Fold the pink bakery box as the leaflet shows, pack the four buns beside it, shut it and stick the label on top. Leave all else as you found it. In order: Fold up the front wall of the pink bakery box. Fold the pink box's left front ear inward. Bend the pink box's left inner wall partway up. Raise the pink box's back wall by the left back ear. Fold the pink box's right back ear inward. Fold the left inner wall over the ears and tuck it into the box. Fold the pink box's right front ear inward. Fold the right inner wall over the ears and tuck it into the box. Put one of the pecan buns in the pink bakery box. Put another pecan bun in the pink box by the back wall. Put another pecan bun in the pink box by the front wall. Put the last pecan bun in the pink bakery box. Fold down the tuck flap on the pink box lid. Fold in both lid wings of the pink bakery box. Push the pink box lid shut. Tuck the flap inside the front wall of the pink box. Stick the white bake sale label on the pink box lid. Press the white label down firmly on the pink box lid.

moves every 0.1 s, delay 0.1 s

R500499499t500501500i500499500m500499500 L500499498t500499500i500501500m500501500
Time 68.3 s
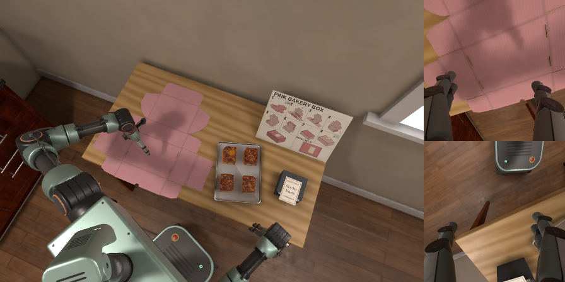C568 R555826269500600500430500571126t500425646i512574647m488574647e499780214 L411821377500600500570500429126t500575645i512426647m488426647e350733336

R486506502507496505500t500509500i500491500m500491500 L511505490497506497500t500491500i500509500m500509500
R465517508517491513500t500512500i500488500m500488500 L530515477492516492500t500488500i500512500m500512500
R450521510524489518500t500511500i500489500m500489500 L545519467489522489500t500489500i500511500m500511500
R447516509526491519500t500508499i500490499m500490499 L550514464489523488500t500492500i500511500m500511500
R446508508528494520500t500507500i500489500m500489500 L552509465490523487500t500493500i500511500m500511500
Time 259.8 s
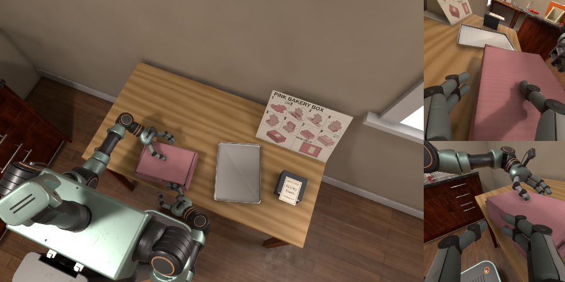C568 R448820319430531564570512570026t500479646i512523647m488520646e464776210 L446829371579549463470477407087t500553645i512450646m488449647e370786321

R517490490 L498503500505502498500
R509493494 L498504499507502497500
R502497498 L497504499508501497500t500498501
L497503499506500498500
L497503499502500500500
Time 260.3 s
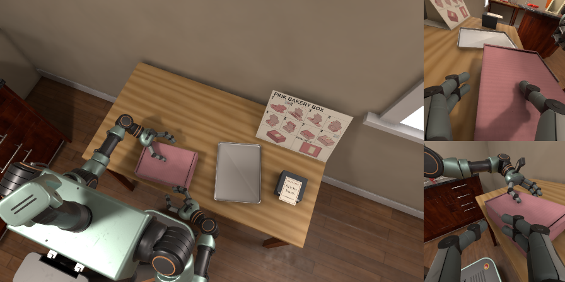C568 R455816315430531564570512571024t500479646i512520646m488520646e476772205 L446830371580549465467488406086t500553645i512450646m488449647e369787319

L499501501496500502500
L500499504491500504500
L501495506488501505500t500499500
L501492506487501505500t500500499
L499488505489500504500t500501499
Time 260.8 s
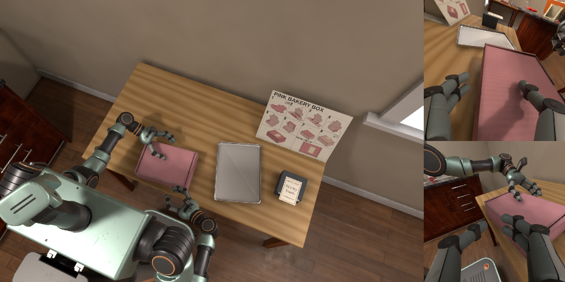C568 R455816315430531564570512571024t500479646i512520646m488520646e476772205 L446829372578548460468476408085t500551646i512450646m488449647e370786324

L495483505491500503500
L490475504495500502500
L487471504
L490481502
L496493500
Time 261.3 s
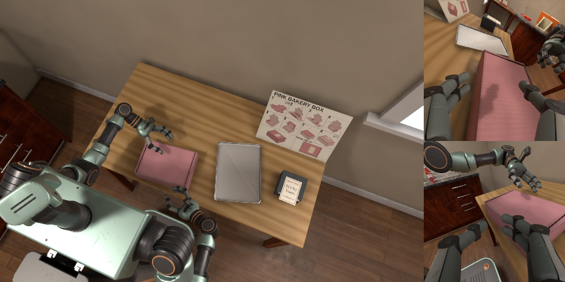C568 R455816315430531564570512571024t500479646i512520646m488520646e476772205 L442819375576546454470462413086t500552645i512450646m488449647e369784329

hold
L500499500
hold
hold
R517490495510497492500t500495500i500505500m500505500 L478488496506499500500t500495500i500505500m500505500
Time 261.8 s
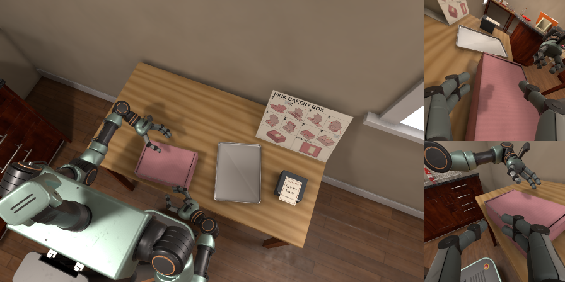C568 R455816315430531564570512571024t500479646i512520646m488520646e476772205 L442817376576546454470462413086t500552645i512450646m488449647e368784329

R534482492521493484500 L457476493512498499500
R542481491525492481500 L449472489514497499500i500505500m500505500
R545485493526493481500t500498500 L448474487516497500500t500498500i500505500m500505500
R545491498524493482500 L450481485518498501500t500498500i500505500m500505500
R548496501523494482500 L449487482520498501500i500505500m500505500
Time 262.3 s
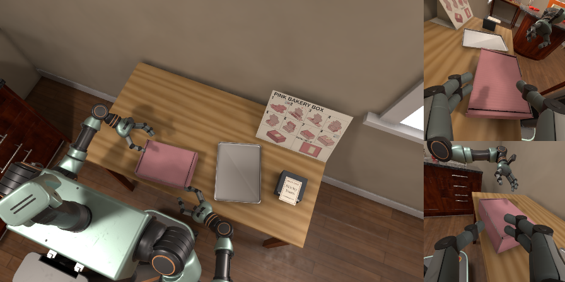C568 R472809312430527566560471575033t500474646i512525646m488525646e503760202 L422807372577554467473481406076t500547645i512455646m488455647e345786320

R540499503520496485500 L458491483517498500500t500497500i500505500m500505500
R533502502517497488500 L466492485513499500500t500497500i500505500m500505500
R527504502514497490500 L472492488510500501500t500495500i500505500m500505500
R528505502513497489500 L474493489510500501500t500495500i500505500m500505500
R535511502516497486500 L483495492t500495500i500505500m500505500
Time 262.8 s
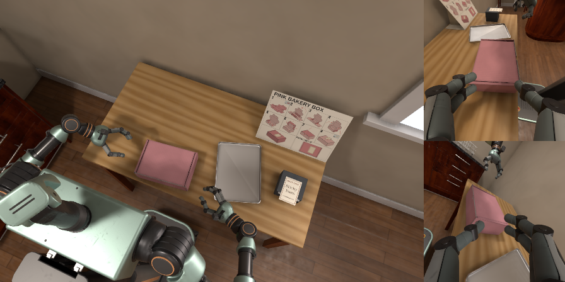C568 R493809313431522569541434563034t500474646i512525647m488525646e517755207 L401802365576563486476508403065t500543645i512462646m488462647e306767312

R544520501521496482500 L493498497502499500500t500495500i500505500m500505500
R547528501524495481500 Lt500495500i500505500m500505500
R545533501524495480500 L501500500t500495500i500505500m500505500
R538532501521497482500 Lt500495500i500505500m500505500
R531528500517498485500 Lt500495500i500505500m500505500
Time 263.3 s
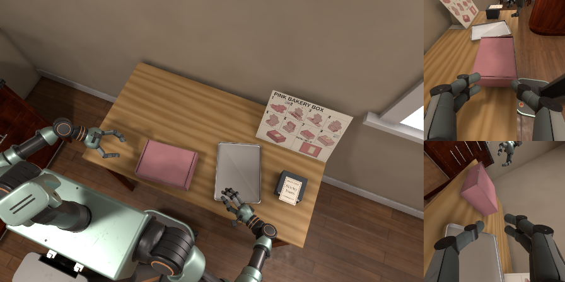C568 R515820314431517571512406533034t500474646i512525647m488525646e516766220 L397801363576564490477513404050t500536645i512469646m488469647e296755314

R528525499515498486500 Lt500495500i500505500m500505500
R521519499511498489500 Lt500495500i500505500m500505500
R509509499505499494500 Lt500495500i500505500m500505500
R501502499501500498500 Lt500495500i500505500m500505500
Lt500495500i500505500m500505500
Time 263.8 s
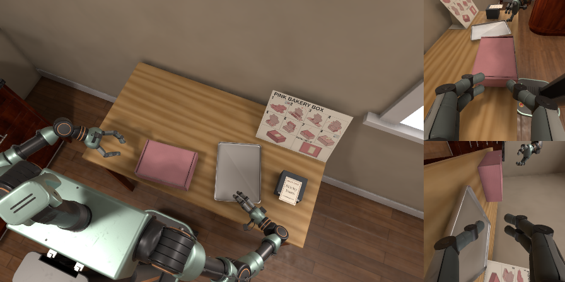C568 R528831315432513572491401510034t500474646i512525646m488525646e516773238 L397801364576564490477513404036t500529645i512476646m488476647e296755314

R500499498 Lt500495500i500505500m500505500
Lt500495500i500505500m500505500
Lt500495500i500505500m500505500
Lt500495500i500505500m500505500 B501494500
Lt500495500i500505500m500505500 B503484500
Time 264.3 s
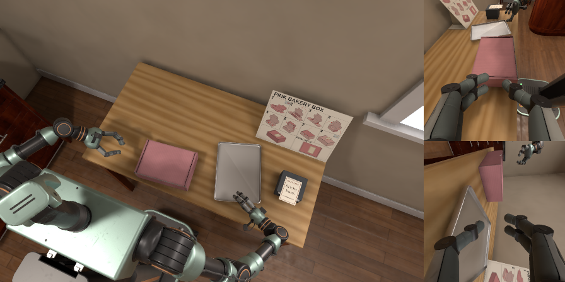C568 R528832315432514572490401510034t500474646i512525647m488525646e516773238 L397801363576564490477513404021t500521645i512483646m488483647e296755314

Lt500496500i500505500m500505500 B505472501
Lt500496500i500505500m500505500 B507460501
Lt500496500i500505500m500505500 B508450501
Lt500496500i500505500m500505500 B509443501
Lt500496500i500505500m500505500 B510439501
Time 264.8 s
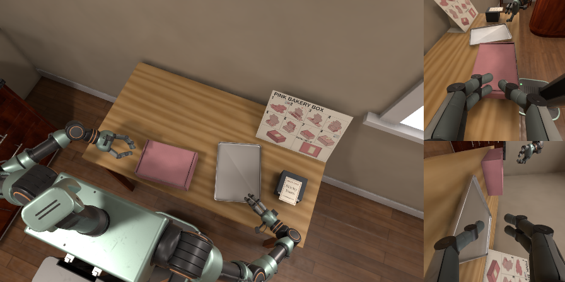C568 R543831311432514572490401510034t500474646i512525647m488525646e533773234 L413801360576564490477513403008t500514645i512490647m488490647e313755309

Lt500496500i500504500m500505500 B512435501
Lt500496500i500503500 B511436501
Lt500495500 B511438501
Lt500495500 B510443501
Lt500497499i500503499m500503499 B508451501
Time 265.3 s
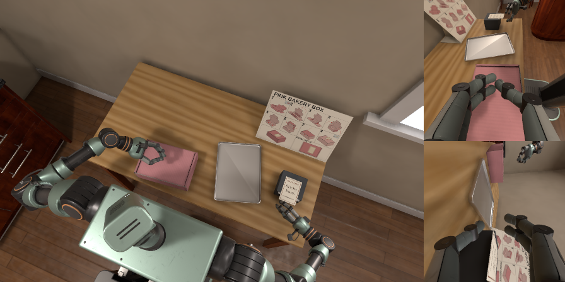C568 R577832304432514572490401510034t500474646i512525646m488525646e566773227 L447801352576564491477513403000t500508645i512495647m488496647e346755302

Lt500493496i500507497m500507497 B506460501
Lt500490495i500509496m500509496 B505469501
Lt500493496i500506497m500506497 B504481500
Lt500499500i500501500m500501500
hold
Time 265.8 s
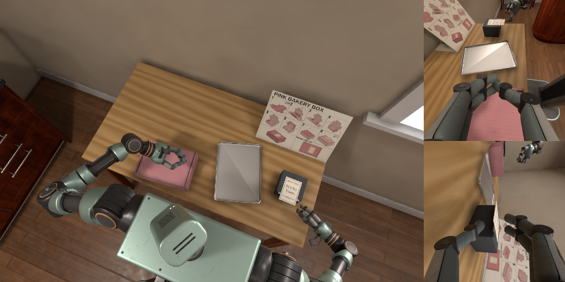C568 R597832300431514571491401510034t500474646i512525647m488525646e586773223 L467801347576564491478513403000t500505644i512498646m488498646e365754297

Lt500499500
Lt500499499i500501499m500501499
hold
hold
hold
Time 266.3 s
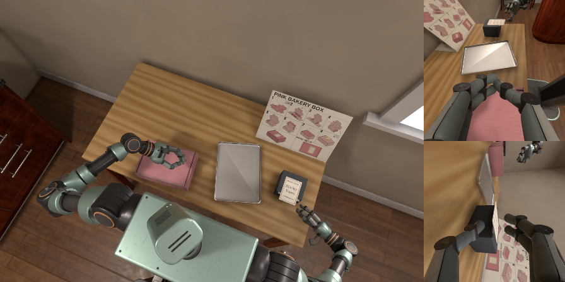C568 R596831300432514572490401510034t500474646i512525647m488525646e586773223 L465801348576564491478513403000t500506645i512497646m488497646e366755297

hold
hold
hold
R495500503t500506500i500495500m500495500 L510501506499501499500
R492501507 L522503513497503498500
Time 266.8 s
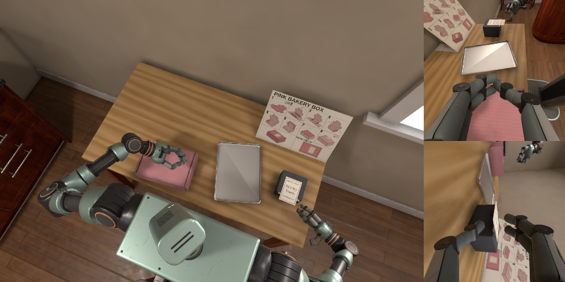C568 R597832300432514572490401510034t500474646i512525646m488525646e586773223 L466801348576564491478513403000t500506645i512497646m488497646e366755297

R490501509t500506500i500495500 L528503517496504497500
R489501512t500506500i500495500m500495500 L533504520496504497500
R486501514t500506500i500495500m500495500 L538506524495504496500
R484501515t500506500i500495500m500495500 L541506526494505496500
R484502515t500506500i500495500m500495500 L543505526494506496500
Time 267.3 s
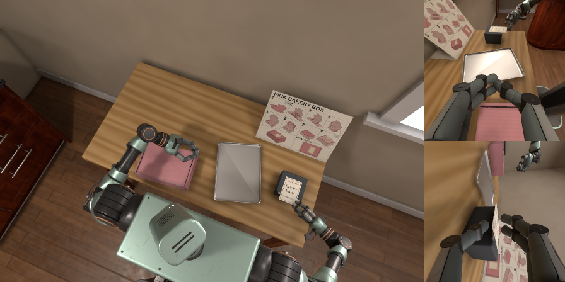C568 R591832306432514572490401510018t500483646i512518647m488518647e583775224 L482804358579559481472507404000t500506645i512497646m488497646e397781299

R489501510t500506500i500495500m500495500 L543505525495506496500
Rt500506500i500495500m500495500 L541505525495505496500
Rt500506500i500495500m500495500 L528503516497503497500
Rt500505500i500495500m500495500 L510501505499501499500
Ri500495500m500495500
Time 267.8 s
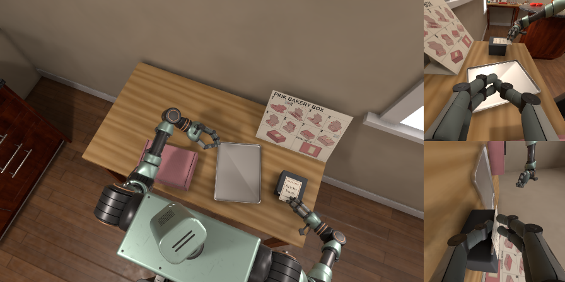C568 R587833311432514572490401510002t500492646i512511647m488511647e581777224 L503807370580550468463500407000t500506645i512497646m488497646e428784315

Rt500501500i500499500m500495500
Rt500503498i500498499m500499499
Rt500507497i500496498m500498498
hold
Rm500497499
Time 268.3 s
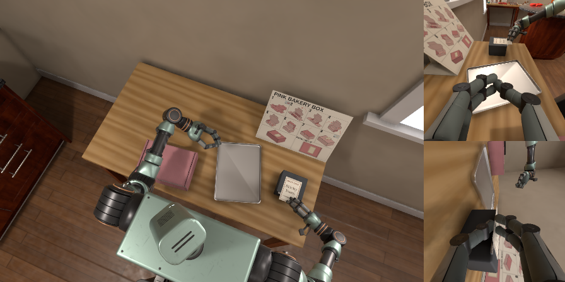C568 R587833310432514572490401510000t500494646i512509647m488508647e581777225 L503807370580550468463500407000t500506645i512497646m488497646e428784315

Rt500505498
hold
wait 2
R498497496
R496495491
R494495487
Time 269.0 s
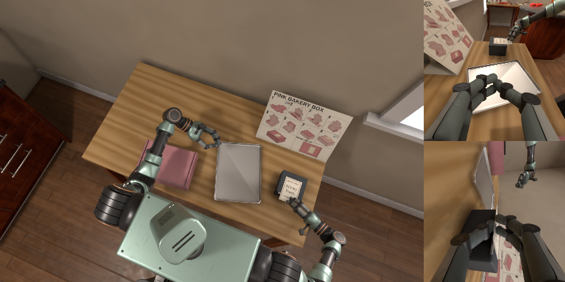C568 R587833310432514572490401510000t500494646i512509647m488508647e581777224 L503807370581550468463500407000t500506645i512497646m488497646e428784315

R495493488
R495480487
R494463485
R493454483
R491452484
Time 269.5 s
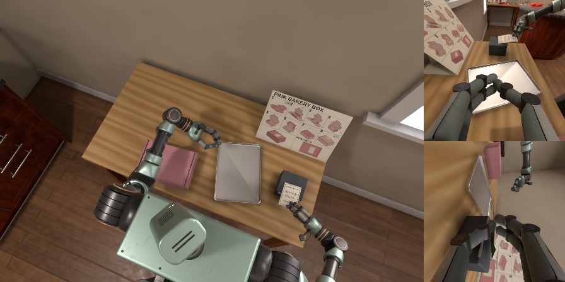C568 R585824303432514572490401510000t500495646i512509647m488509647e583771210 L503807370581550468463500407000t500506645i512497646m488497646e428784315

R480467501
R467486522500500499500 L499499500
R460496534499500499500
R459497537498500498500
R460497536498499498500
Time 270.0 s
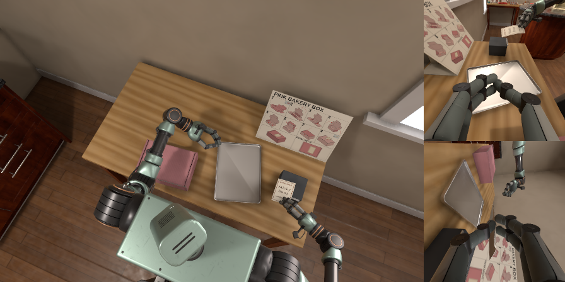C568 R572810308432516571489401511000t500495646i512509647m488509647e585764201 L503807370580550468463500407000t500506645i512497646m488497646e428784315

R460497536498499498500
R461498536498499498500
R461498536498500498500
R462498536498500498500
R461499536498499498500
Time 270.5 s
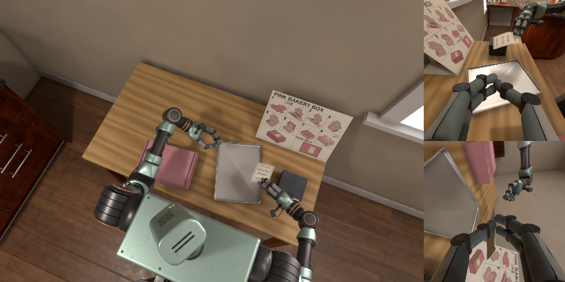C568 R551810328432520570486402515000t500495646i512509647m488509647e565781213 L503807370580550468463500407000t500506645i512497646m488497646e428784315

R461499535498499498500
R461498534499499498500
R461498535499499498500
R461499534498500498500
R474499522
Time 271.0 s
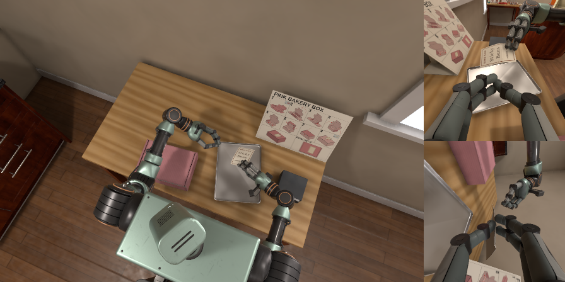C568 R529809348431524569483403517000t500495646i512509647m488509647e540789234 L503807370581550468463500407000t500506645i512497646m488497646e428784315

R489499508
R500499500
hold
hold
hold
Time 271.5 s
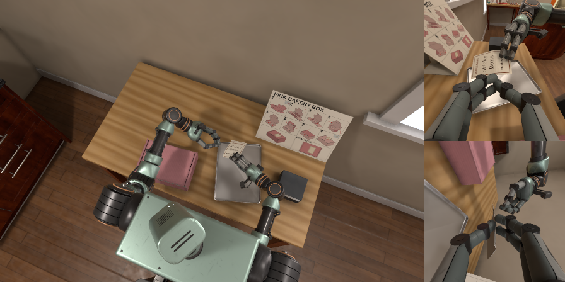C568 R523809354432526568482403518000t500495646i512509647m488509647e532789240 L503807370581550468463500407000t500506645i512497646m488497646e428784315

R499499499 B499502500
B495508502
B489519505
B482531508
B476540510
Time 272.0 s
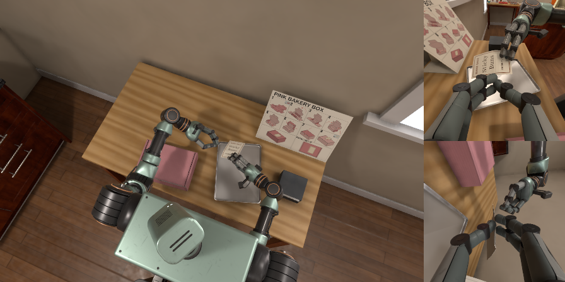C568 R519810354431525568482403518000t500495646i512509647m488509647e528789240 L500807370580550468464500407000t500506645i512497646m488497646e424784314

R494498499 B472548513
B469553514
B467555515
B468553514
B470551514
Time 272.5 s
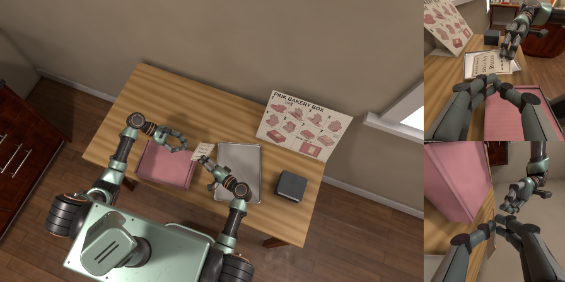C568 R483809350428526565481403517000t500495646i512509647m488509647e499789237 L462807366582550472468500405000t500506645i512497646m488497646e391784306

B472547512
B476540510
B482531508
B488520506
B494509503
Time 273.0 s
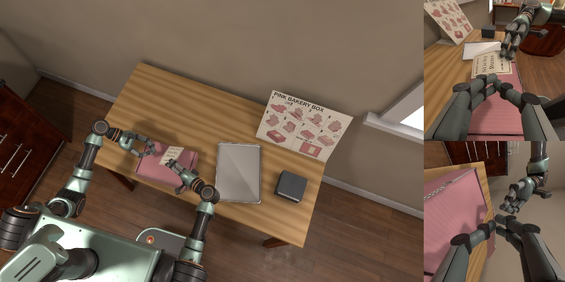C568 R451809346426526562480403516000t500495646i512509647m488509647e473789234 L430807361584549476472500404000t500506645i512497646m488497646e362784298

hold
R503500499500499500500
R501499499
hold
hold
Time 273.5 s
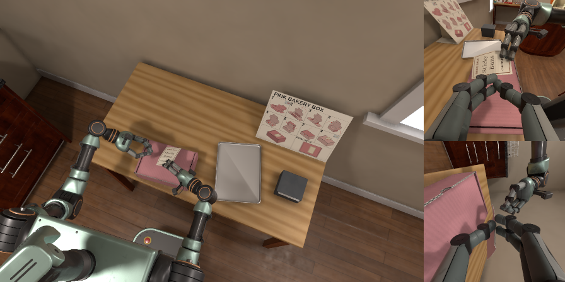C568 R450809346425526561480403516000t500495646i512509647m488509647e471789234 L428807360583550476472500404000t500506645i512497646m488497646e359784297

hold
hold
hold
R499510500 L513505503
R497521500 L525512507
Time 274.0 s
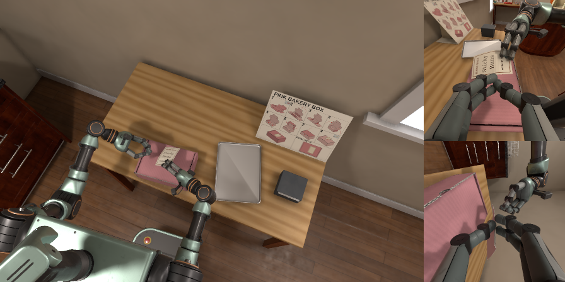C568 R449809345425526561480403516000t500495646i512509647m488509647e470789233 L427807360583550476473500404000t500506645i512497646m488497646e359784297

R498526500t500504498m500496498 L531514508
R500525500 L531512507
R500516499 L528510501500499501500
L524509495
L522509492
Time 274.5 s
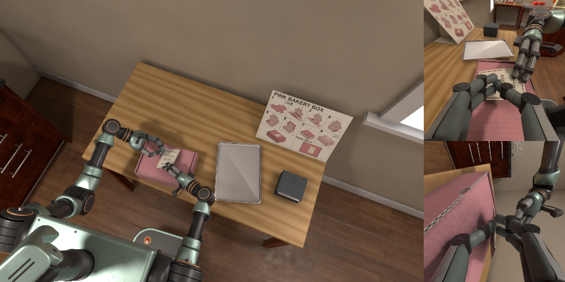C568 R448821346425526561480403516000t500495646i512509647m488508646e471789235 L442814364583550476473500404000t500506645i512497646m488497646e372782301

L519511493
R500499499 L512517496
L505521498
L500518499
L499511499
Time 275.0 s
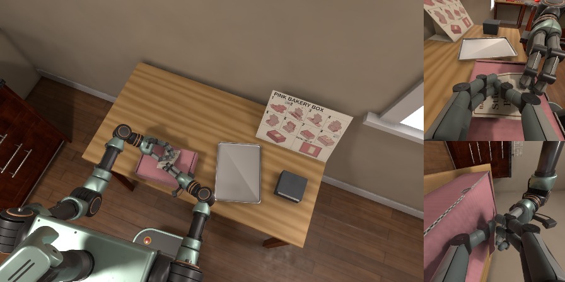C568 R448821346425526561480403516000t500495646i512509647m488508646e471789235 L450822361583550476473500404000t500506645i512497646m488497646e378781300

L499508499
L499509499t500497499i500502499m500502499
Rm500499500 L498509499m500501500
hold
hold
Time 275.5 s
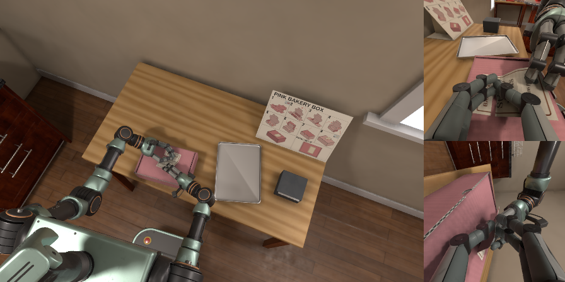C568 R448821345425526561480403516000t500493646i512511647m488505645e471789235 L451825361584550477473500404000t500506645i512497646m488499645e378781301

Rt500503499i500497499
Rt500499500i500500501
Rt500498500i500502500m500501500
Rt500497500i500503500m500503500
Rt500496500i500504499m500505500
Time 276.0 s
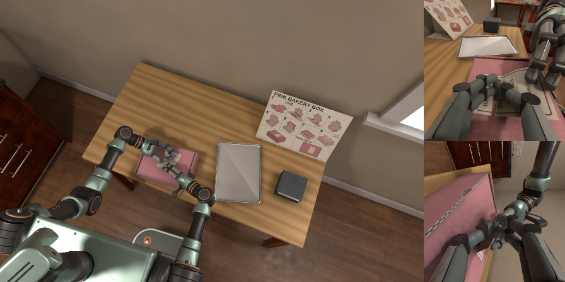C568 R448821345425526561480403516000t500492646i512512648m488506646e471789235 L451825361584550477473500404000t500506645i512497646m488499645e378781301

Rt500490500i500507499m500509500
Rt500488500i500505499m500507501
Rt500489500i500501500
Rt500491500
Rt500492501i500498500m500502501
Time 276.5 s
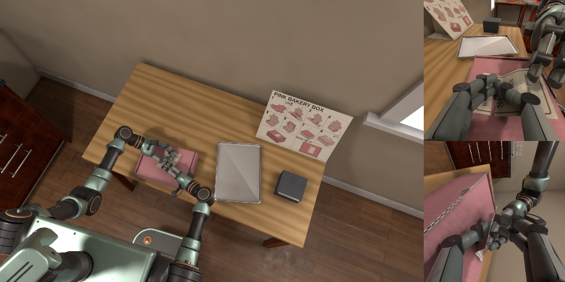C568 R448820345425526561480403516015t500484645i512518647m488514646e471789235 L451825361584549477473500404000t500506645i512497646m488499645e378781301

R504502497m500501500
R510500493m500501500
R514498489t500495501
R515497488
R514496488t500501500 L499506498500500501500
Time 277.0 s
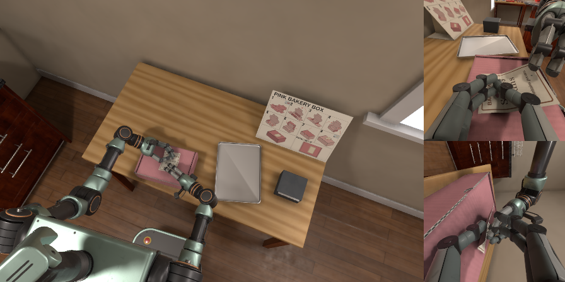C568 R451819343425526561479404516022t500477646i512517647m488516646e473789233 L450825362584549477473500404000t500507645i512497646m488500644e378781301

R514495488t500504500
R520491484t500506499
R534486475
R543481467 Lt500498500i500501500
R544478462t500501500
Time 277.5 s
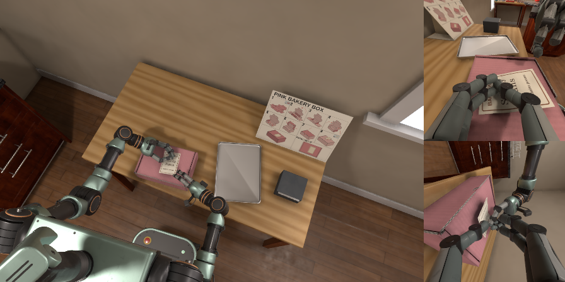C568 R465814333425526561479404517017t500482645i512516647m488516646e485789224 L450825362584549477473500404000t500507645i512497646m488500644e378781301

R538476460 Lt500498499
R533474457 Lm500497502
R521478465 Lt500498499
R509488482
hold
